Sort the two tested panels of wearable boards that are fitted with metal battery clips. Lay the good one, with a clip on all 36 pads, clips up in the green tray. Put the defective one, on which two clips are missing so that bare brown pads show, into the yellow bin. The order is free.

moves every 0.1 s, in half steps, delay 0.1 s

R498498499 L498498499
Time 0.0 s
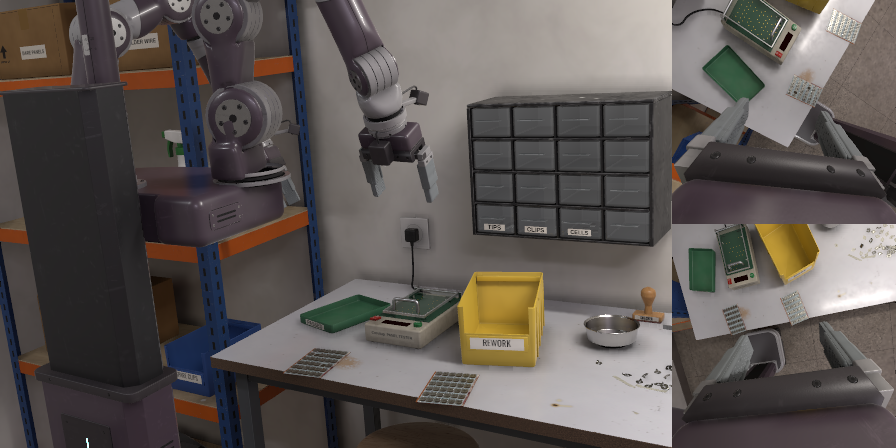C514 R526575599519592535581505442094e482462586 L469594691537592485476494403094e420483676

R498502499 L498502499
R498510499e500512500 L498510499e500512500
R497520501e497522501 L497522501e498524499
R497530501e497534501 L496532500e498534499
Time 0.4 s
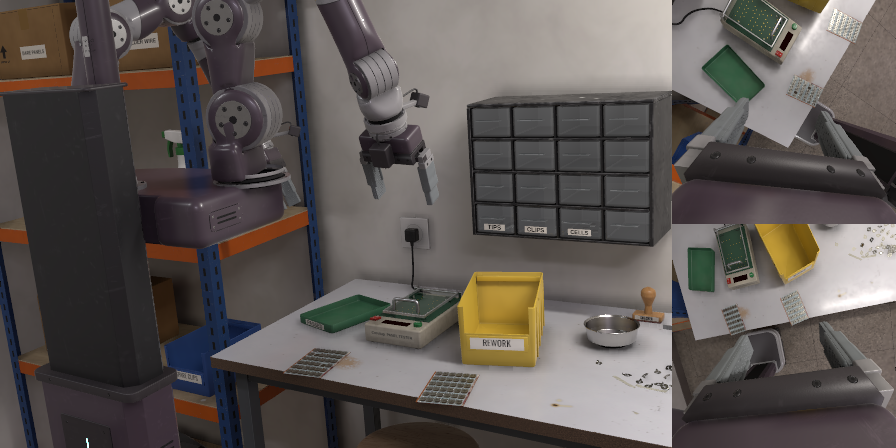C514 R526578599519592535581505442094e483465586 L469596691537592485476493403094e420485676

R498540499e503542499 L498540499e502540501
R498552499e507548499 L498550499e503548503
R498554499e507550499 L498554499e503552503
R496550500e503548499 L497550501e500550500
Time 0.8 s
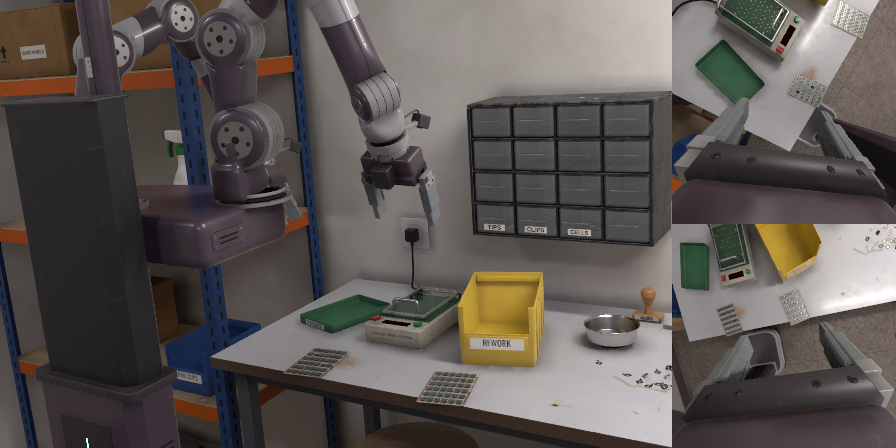C514 R527588599519592535581505442094e484474585 L469607691537592485476493403094e421495677

R496542500e497546501 L497544501e498546499
R496544498e500546500 L498544499e500546500
R498544499e500546500 L498544499e500546500
R498544499e500546500 L498544499e500546500
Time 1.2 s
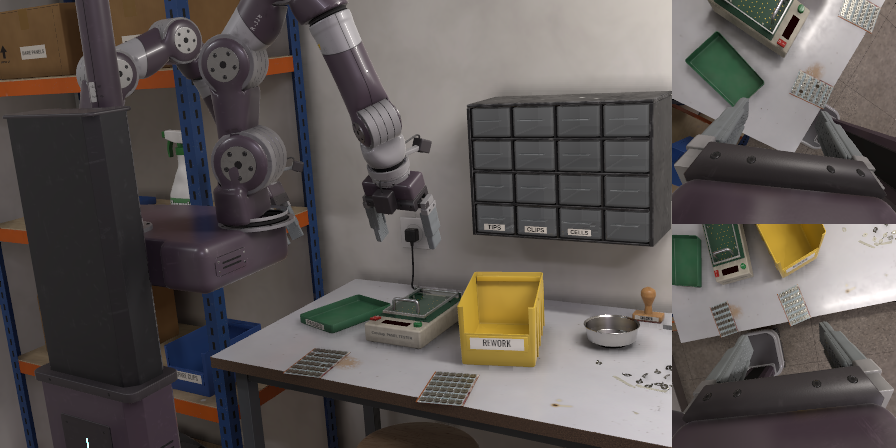C514 R526598599519592535581505442094e484484585 L469617691537592485476493403094e421505677

R498544499e497546501 L498544499e498546499
R498544499e497546501 L498544499e500546500
R497542501e497544501 L497542501e500544500
R497540501e500542500 L497540501e500542500
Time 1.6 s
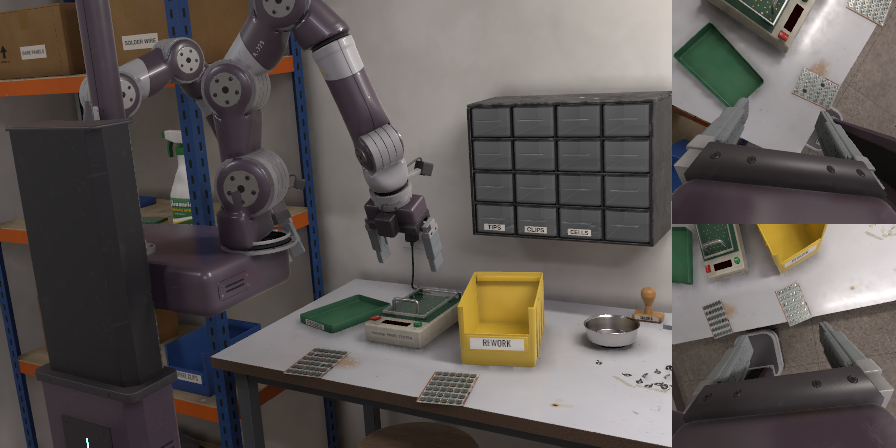C514 R526607599519592535581505442094e484494586 L469626691537592485476493403094e421514676

R498540499e500540500 L498540499e498542499
R498540499e500542500 L498542499e500542500
R498540499e498542499 L498540499e500542500
R497540501e498542499 L497540501e500542500
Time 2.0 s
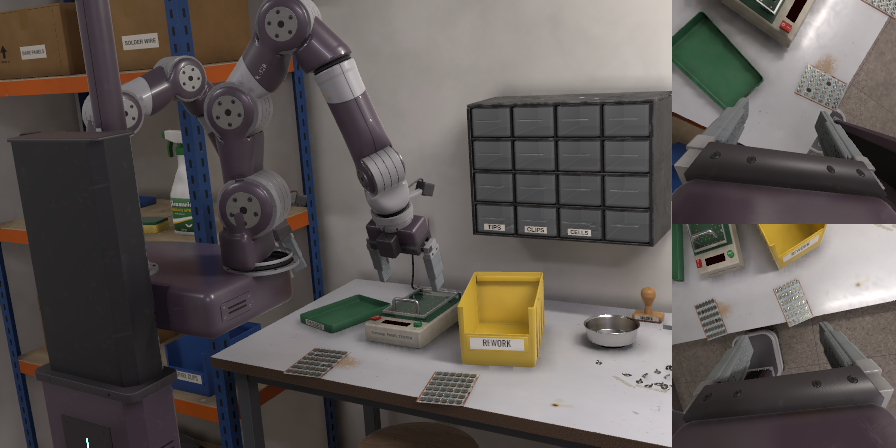C514 R526616599519592535581505442094e484502586 L469635691537592485476493403094e421523676

R497542501e500542500 L498540499e500542500
R498538499e497540501 L498538499e498540499
R498528499e490536502 L498530499e495534496
R498516499e490524502 L497518501e497522497
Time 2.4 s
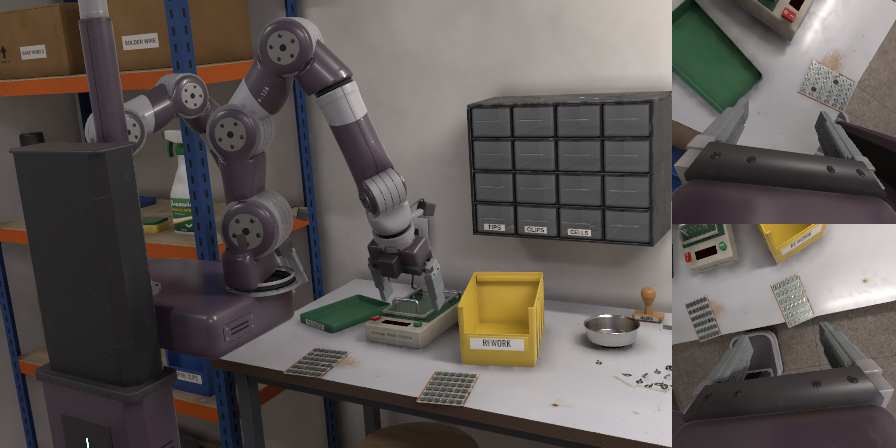C514 R526624599519592535581505442094e483511586 L469643691537592485476494403094e420531676

hold
L498500499
R498500499
hold
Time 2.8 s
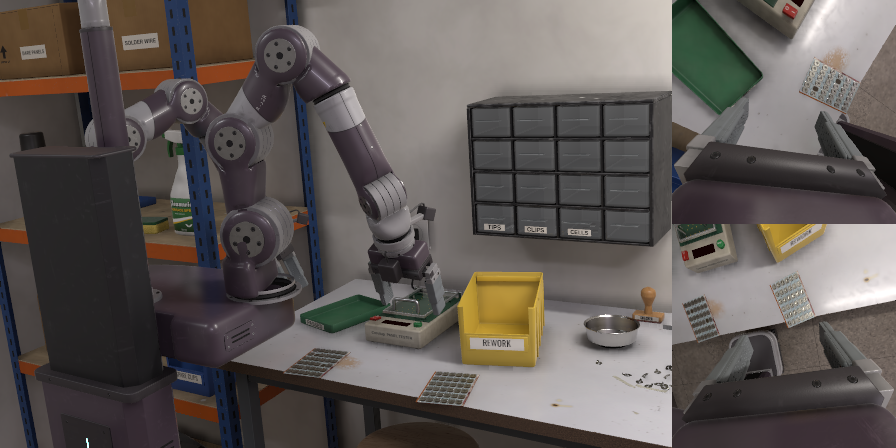C514 R526625599519592535581505442094e482512586 L469644691537592485476493403094e420532676

hold
R505520504503496497500
R513544510505494493500
R520566515509488491500
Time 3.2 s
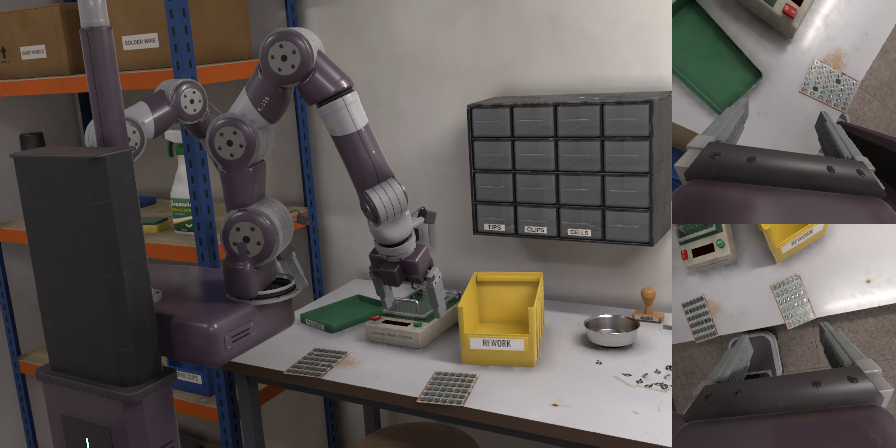C514 R528629600520591537583505444094e487515585 L469644691537592485476493403094e420532676

R524578519515484487500
R528588521518482484500
R530592522518480484500
R526586520515482485500
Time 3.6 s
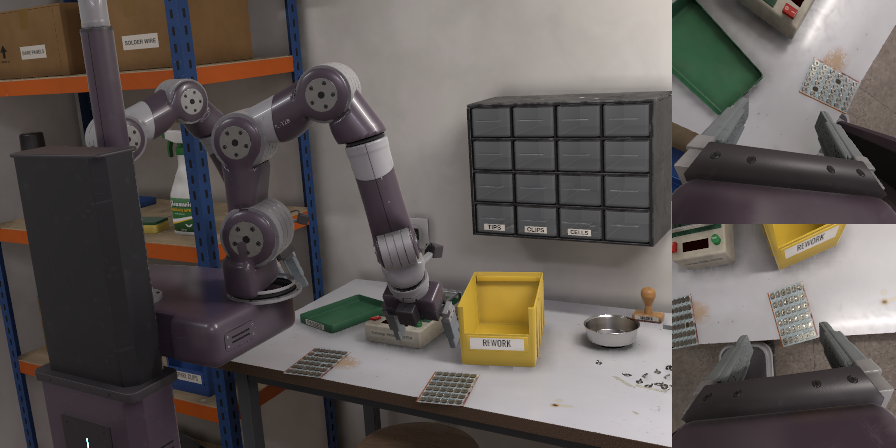C514 R534647604522584550590503456094e501534580 L469644691537592485476494403094e420532676

R522572519514486489500
R516554514509492491500
R513540510504496495500
R507520505
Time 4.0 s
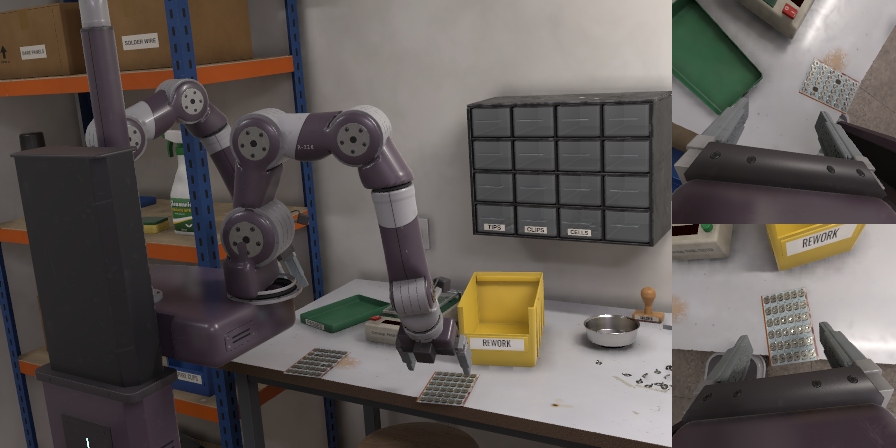C514 R538660607522579557593501463094e509548578 L469644691537592485476494403094e420532676

R501506503501500498500
hold
hold
hold
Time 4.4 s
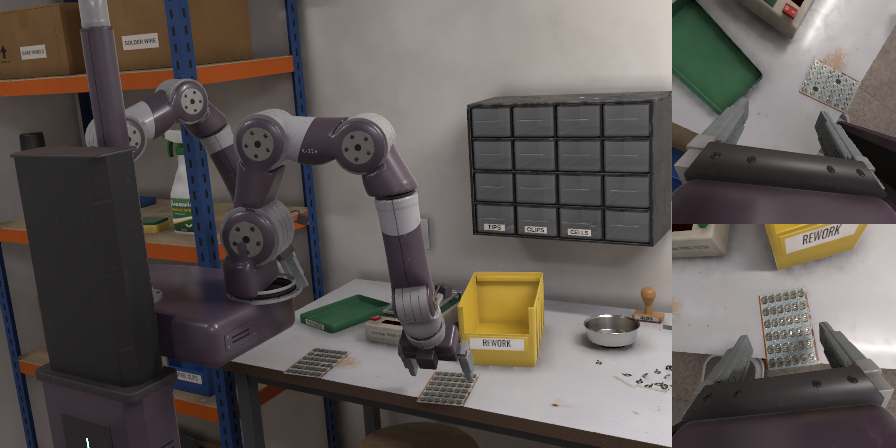C514 R539661608523579557593500463094e509549578 L469644691537592485476493403094e420532676

hold
R498496499
R496496498
R496496498
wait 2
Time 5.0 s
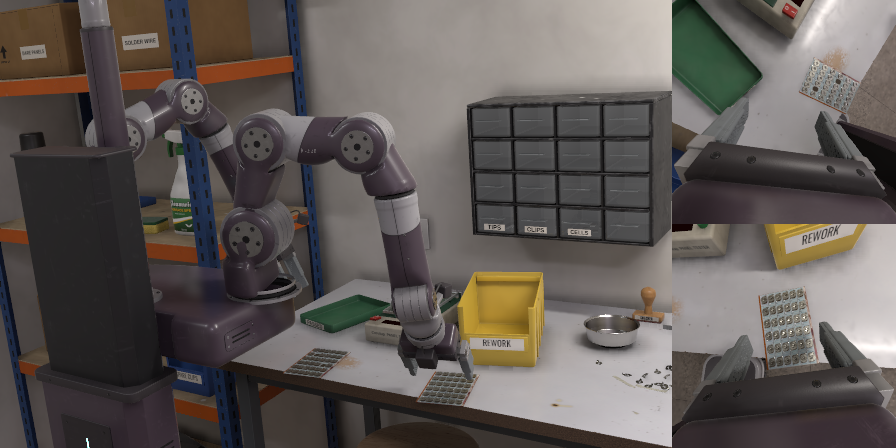C514 R539661607523579557593500463094e509549578 L469644691537592485476493403094e420532676

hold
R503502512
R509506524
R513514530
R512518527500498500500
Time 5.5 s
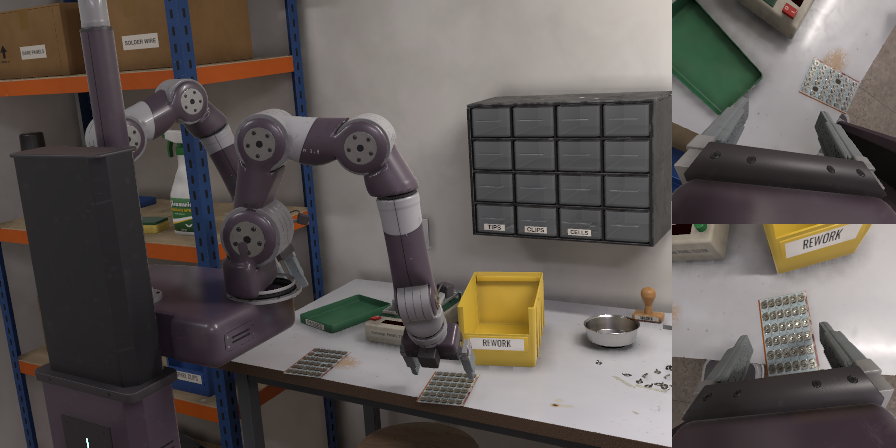C514 R541663611523579557593500463094e511550581 L469644691537592485476494403094e420532676

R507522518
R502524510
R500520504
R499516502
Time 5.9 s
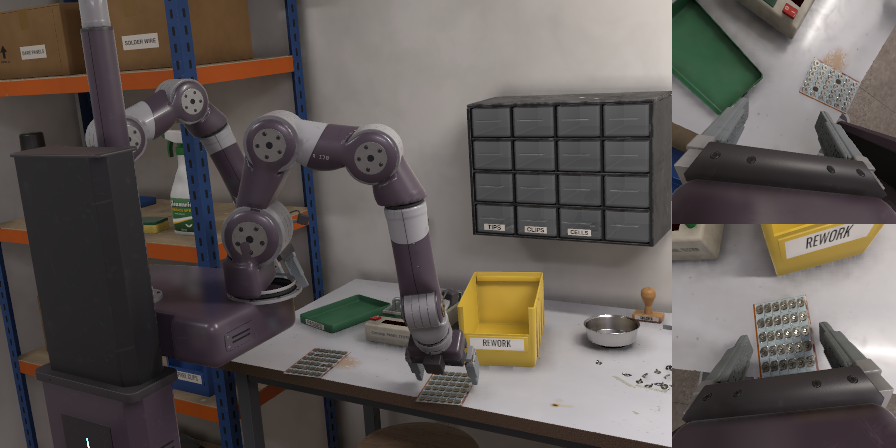C514 R542668614522579558593501464094e513555583 L469644691537592485476493403094e420532676

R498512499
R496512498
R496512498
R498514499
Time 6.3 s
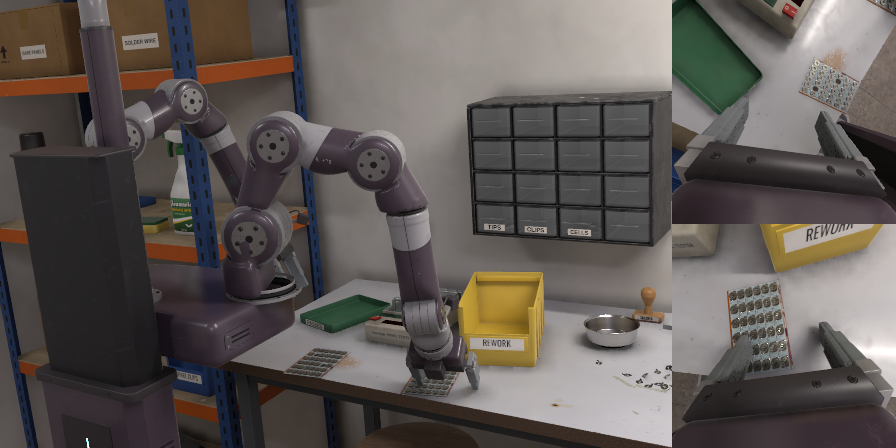C514 R542669614522578558593501463094e514557582 L469644691537592485476493403094e420532676

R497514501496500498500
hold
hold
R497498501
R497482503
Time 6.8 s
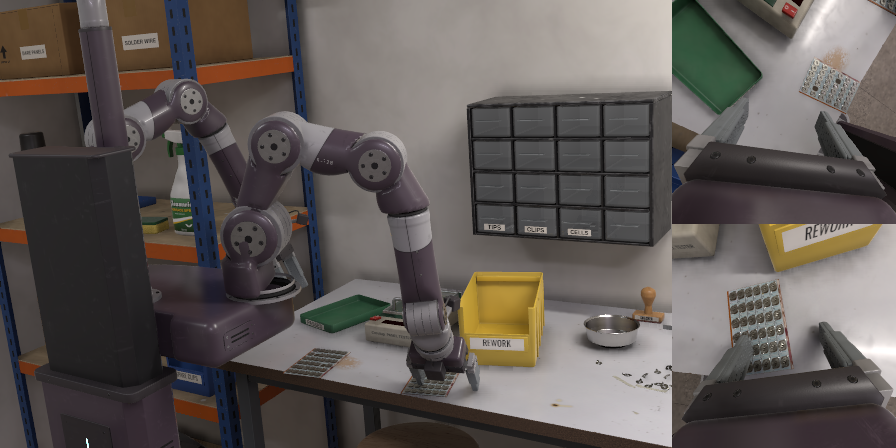C514 R542669614521578558593503463094e514557582 L469644691537592485476494403094e420533676

R491472516
R482470527497498497500
R476480535
R475494537500498500500
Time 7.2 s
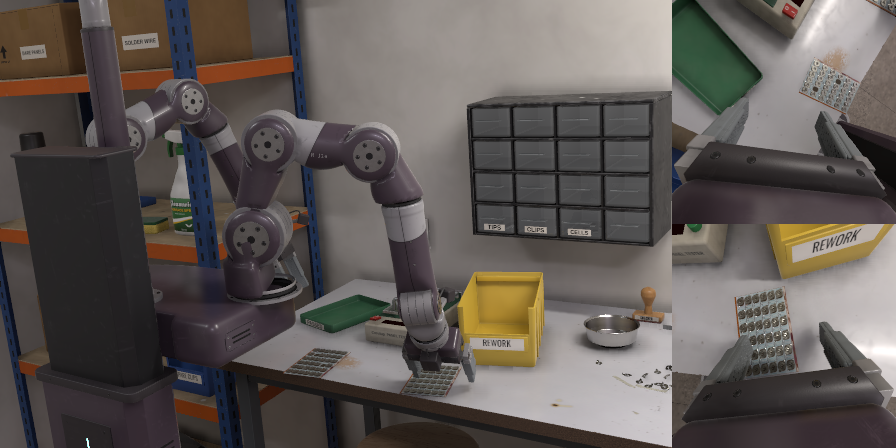C514 R540665618522579557593500464094e510552587 L469644691537592485476493403094e420532676

R479506532
R484514526503498499500
R489516515
R494516504
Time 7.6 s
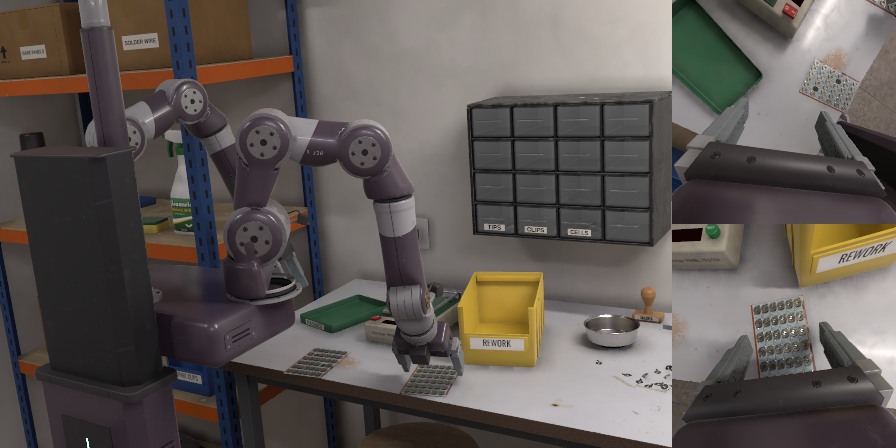C514 R536667625522579558594500465094e510554591 L469644691537592485476493403094e420532676

R496514500
R498512499
R498510499
R498508499
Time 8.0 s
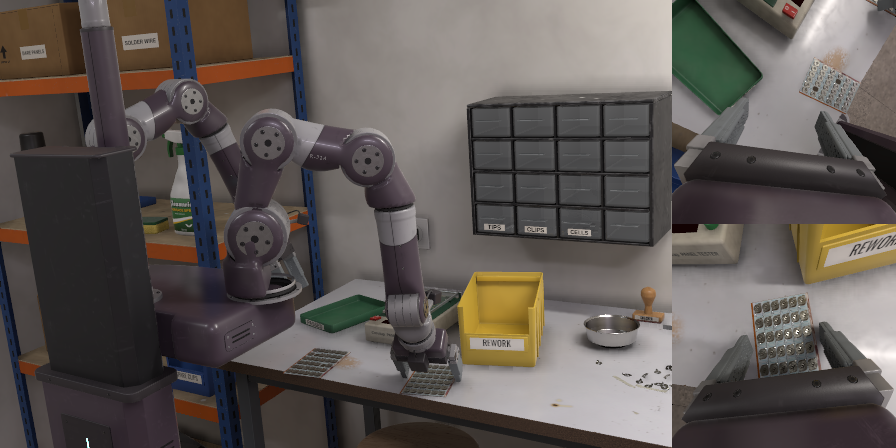C514 R536670625522579558594500465094e510557591 L469644691537592485476493403094e420532676

R498508499
R498508499497500501500
hold
hold
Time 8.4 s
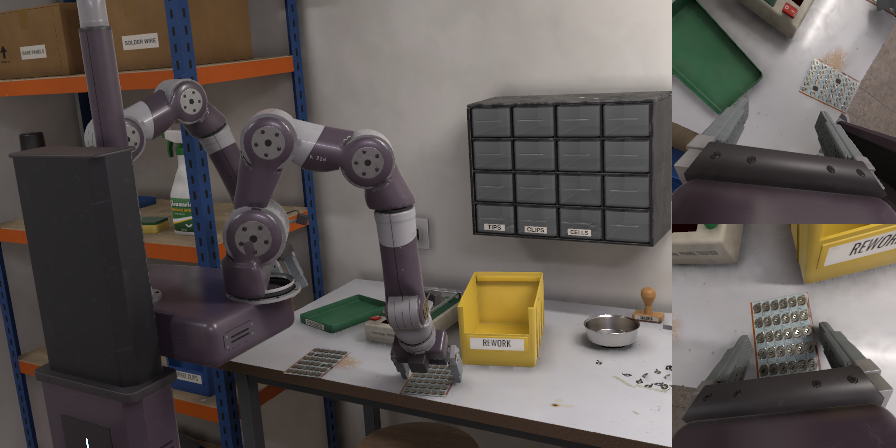C514 R536670625522579558594500465094e511557591 L469644691537592485476493403094e420532676

R498508499499500502473
hold
hold
hold
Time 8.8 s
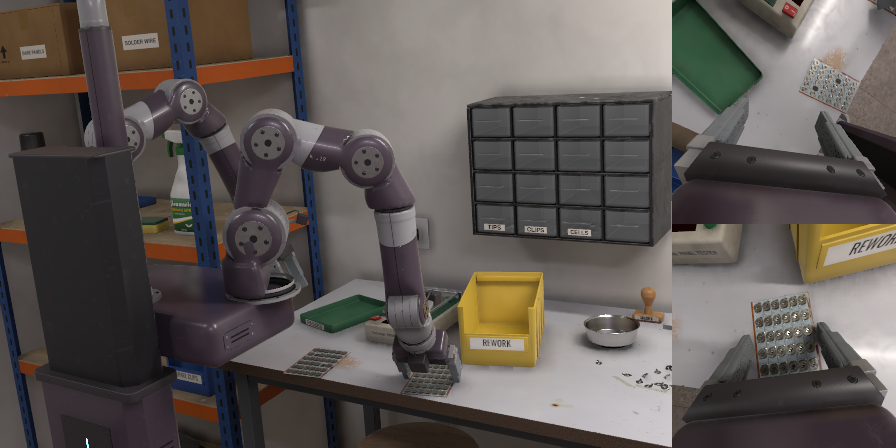C514 R536670625522578558594500465088e511557591 L469644691537592485476493403094e420533676

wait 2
R497486503 L479500508500492500500
R492460508 L456500516500484500500
R488434521498500499500 L435498524500478500500
R478422534496498500500 L420496528500474500500
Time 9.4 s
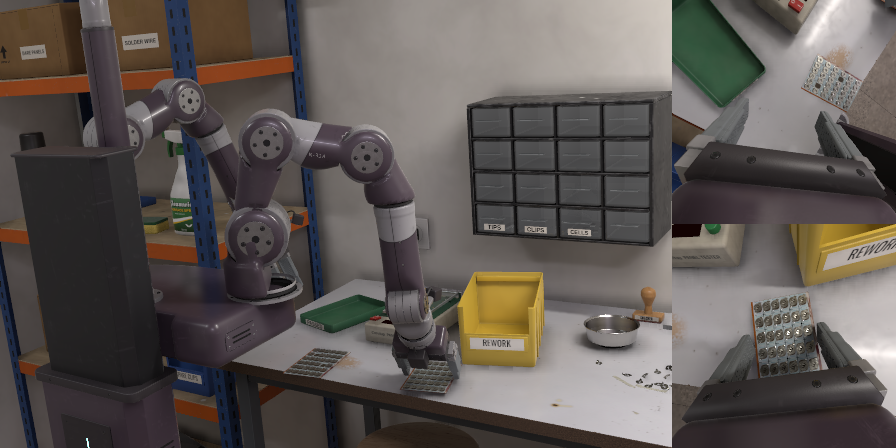C514 R535665626521579557594500465088e507550593 L463644693538592488484493402094e415531676

R468420552493496501500 L410498530500470500500
R464424567491494505500 L407500531500468500500
R458434580489494504500 L415500528502472501500
R455444587489494504500 L428500525501476503500
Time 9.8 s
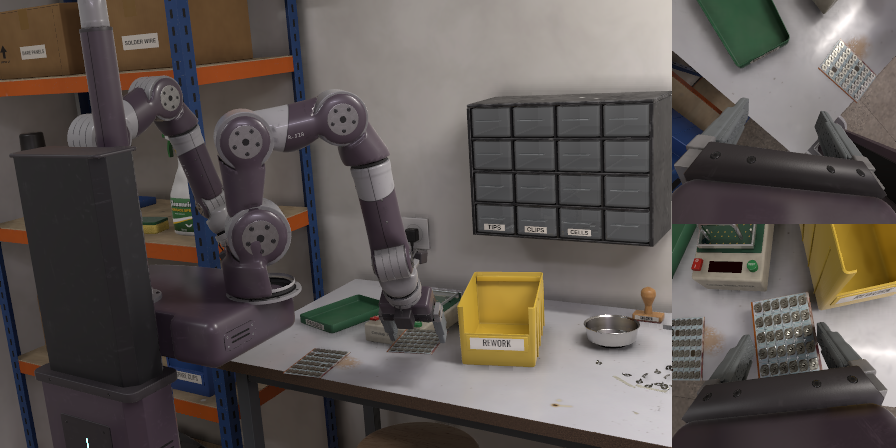C514 R529649638519583553594500467088e495535602 L445644700541591496505493400094e403529676

R455454592489494504500 L444500519501480503500
R456462594491496505500 L459500515499486502500
R455470598492502503500 L477500507500492500500
R456476601495506502500
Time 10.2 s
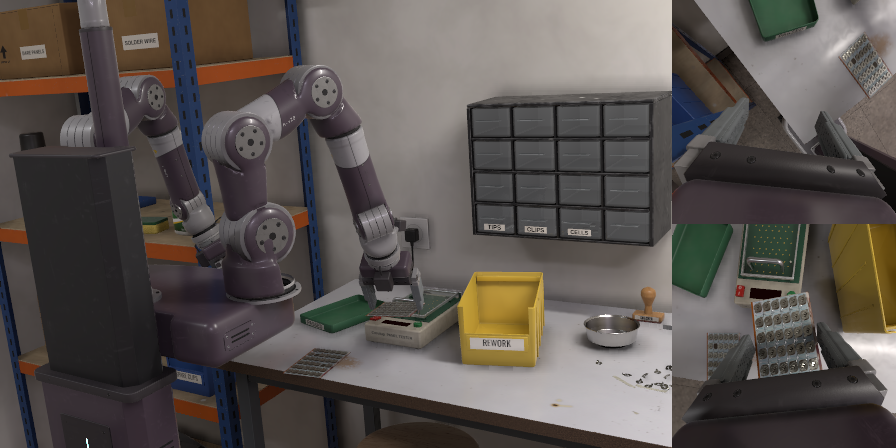C514 R519640657515587546595499469088e486527613 L435644703540591501517493402094e398529676

R457482603497512501500 L498500499
R457488603502516501500
R457494603504520500500
R458500604506526496500
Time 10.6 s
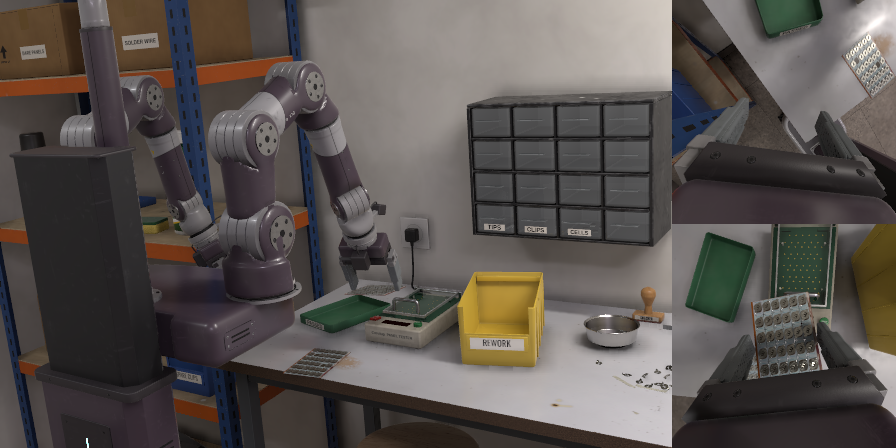C514 R510637679519588543592499460088e479530622 L434644704540591501518494402094e398529676

R458506604509530495500
R459512602511532494500
R463520599512534492500
R465530598513534490500
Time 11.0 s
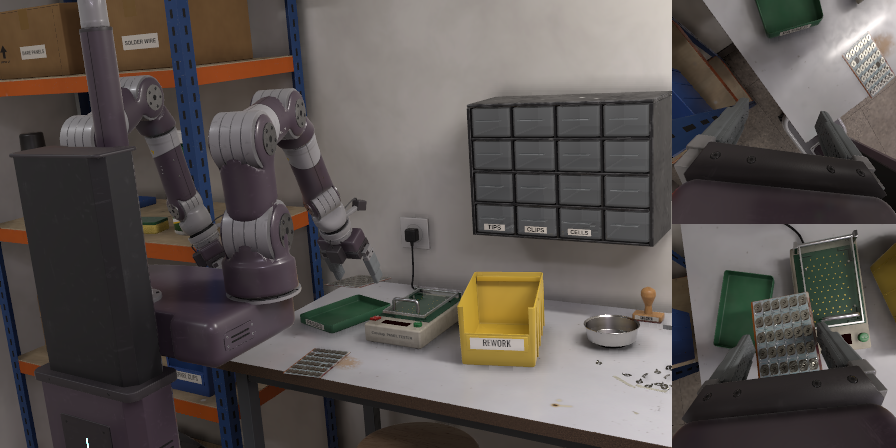C514 R502640700531585542581499441088e470546628 L434644704540591501518494402094e398529676

R468542593514532489500
R472554584511528490500
R480558565508518492500
R486558546506510496500
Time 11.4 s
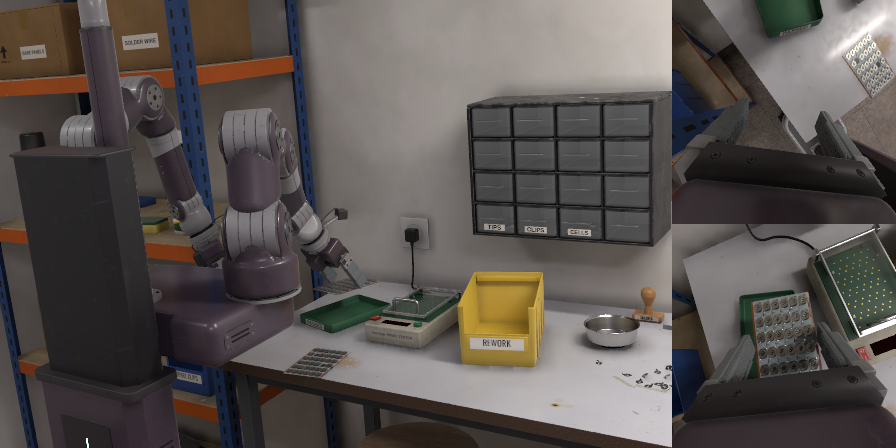C514 R495649719546580539566499425088e465564642 L434644704540591501518494402094e398529676

R492552527
R496542514503502499500
R499522506
hold
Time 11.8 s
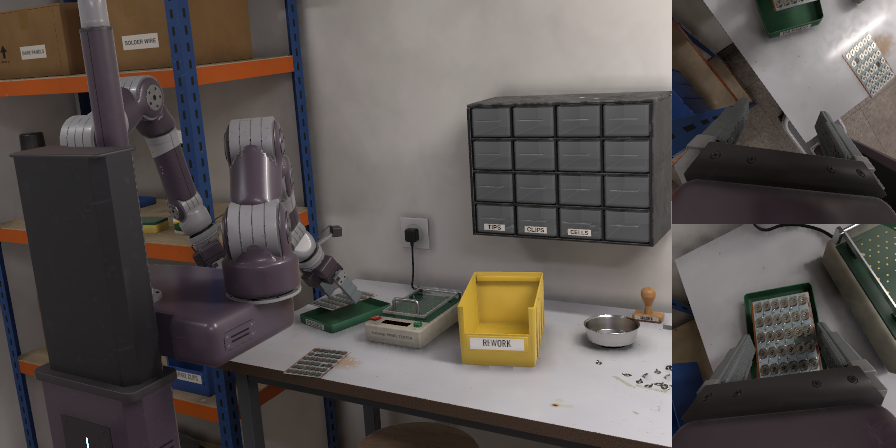C514 R493659724548579538563499422088e464573647 L434644704540591501518494402094e398529676

hold
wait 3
R502500496
L500496496
hold
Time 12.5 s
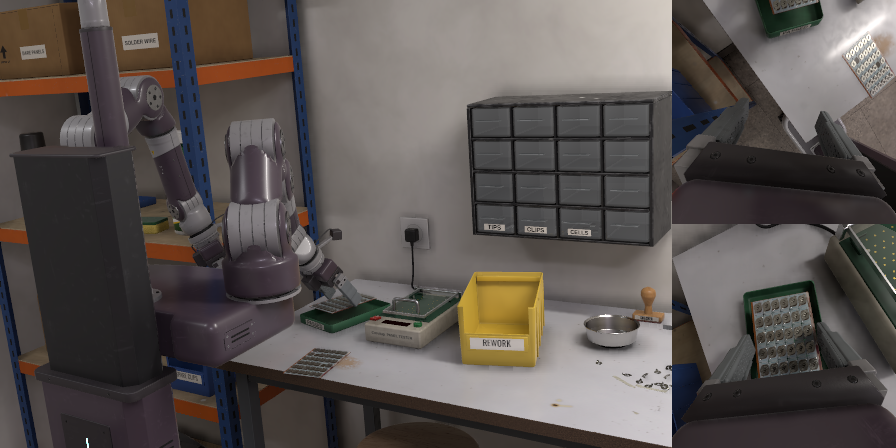C514 R494660724548579539563500422088e464573647 L434644704540591501518493402094e398529676

L501498498
R501498498
hold
R503506503
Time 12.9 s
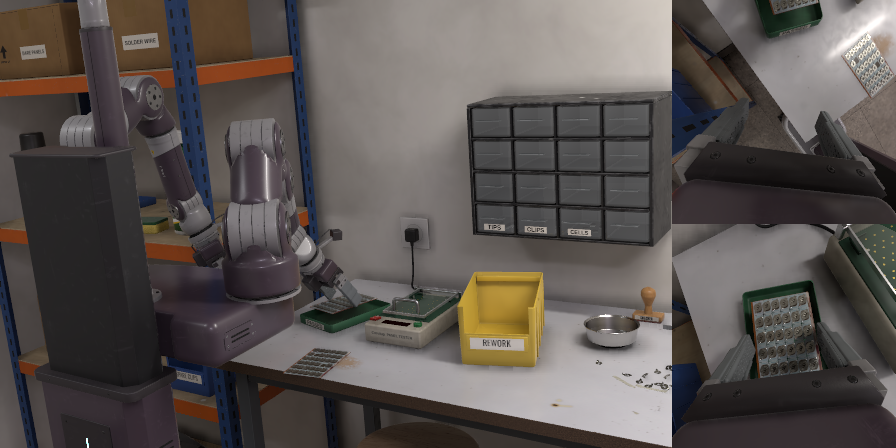C514 R494660725548579539563500423088e464573647 L434644704540591501518493402094e398529676

R505516509
R504526506
R502528501
R501524498
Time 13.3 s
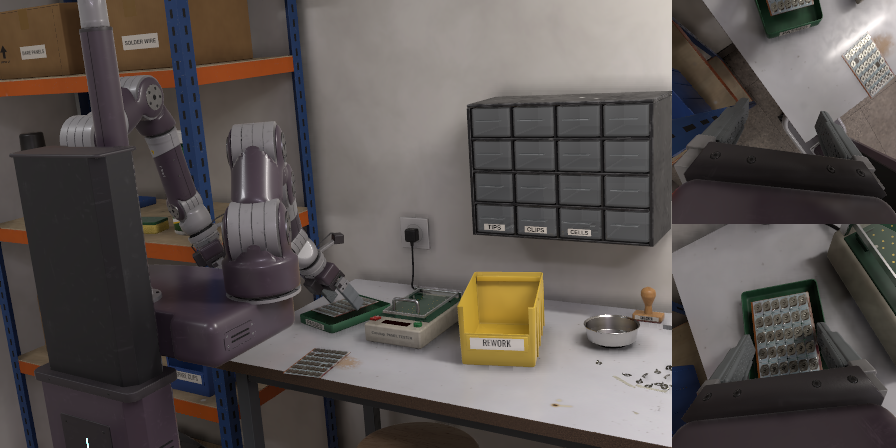C514 R495664726548579538563499422088e464577649 L434644704540591501518493402094e398529676

R499522497
R499516497
R499512497
hold
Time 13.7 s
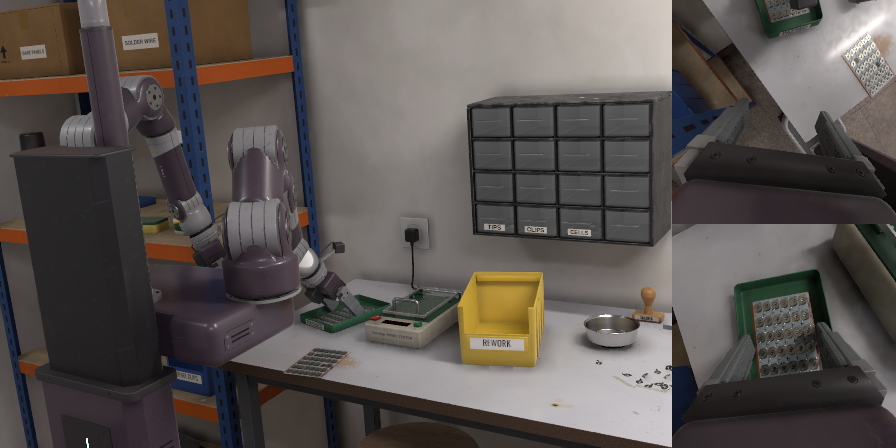C514 R494668726548579539563500422088e464580649 L434644704540591501518493402094e398529676

hold
R502504496
hold
R501498498500500500500
hold
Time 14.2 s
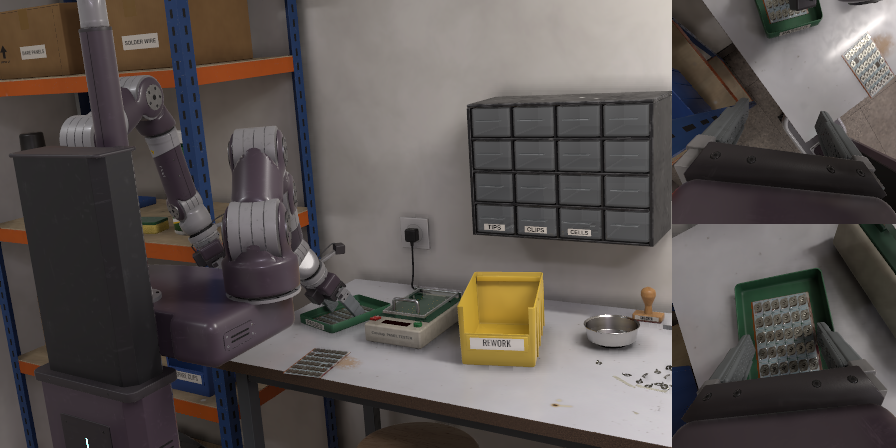C514 R494668726547579540563501423088e465580649 L434644704540591501518493402094e398529676

hold
hold
hold
R499498497500500500510
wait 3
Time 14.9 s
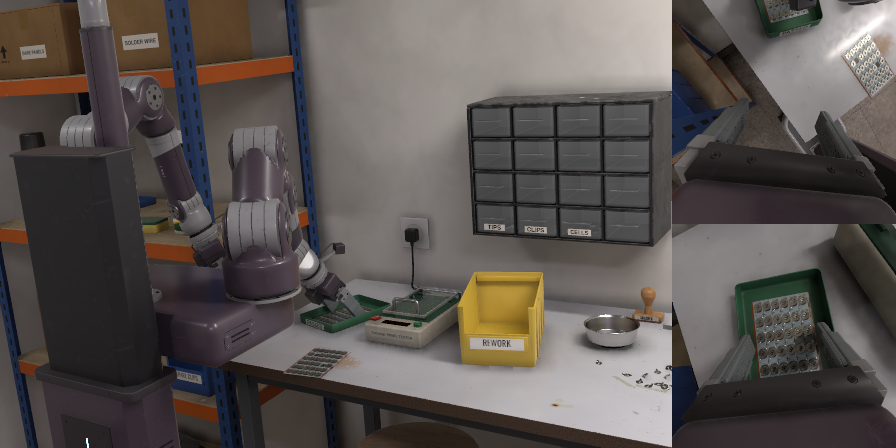C514 R494668726547579539563501423088e464580649 L434644704540591501518493402094e398529676

hold
hold
R501492498
R502476496498500499500
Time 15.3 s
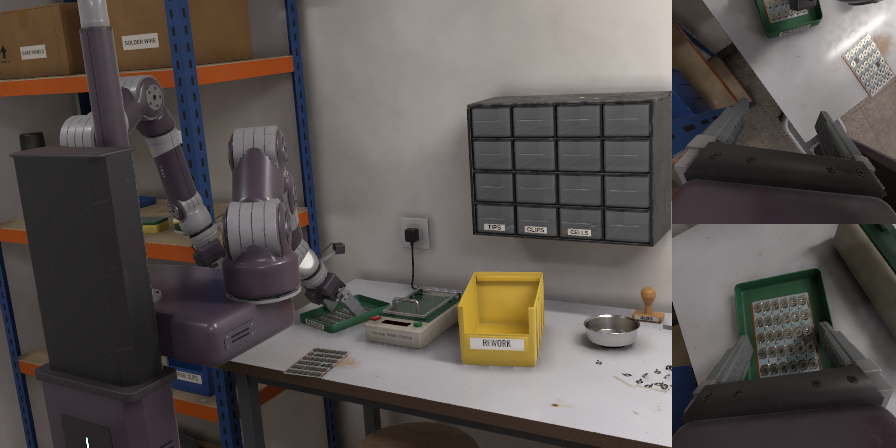C514 R494668726547579539563501423094e464580649 L434644704540591501518493402094e398529676

R500456491
R494440473500496500500
R488436453500488500500
R484444436500476500500
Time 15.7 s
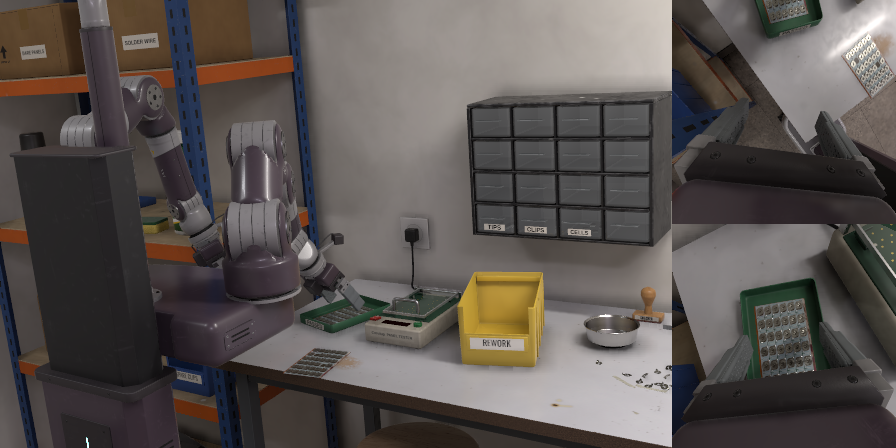C514 R494659723547579540565500424094e464569643 L434644704540591501518493402094e398529676

R482456427501468498500
R480466421503464499500
R478474420500462500500
R474478414497462503500
